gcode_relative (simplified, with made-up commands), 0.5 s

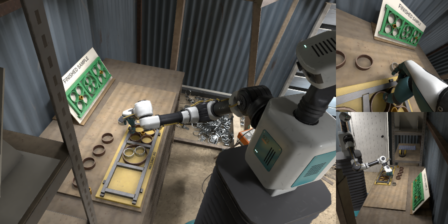R 393 -535 78, 0 -1 -100, 34 -94 1, 38, tips 15 10 125, 14 84 125, 6 44 74, -10 40 66, -22 39 59. Base. Camera 550 323 959, -29 -69 -66, -94 32 9

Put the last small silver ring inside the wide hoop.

G91 G1 X14.1 Y-84.0 Z-6.2 A0.0 B-0.1 C-4.0 S38.7
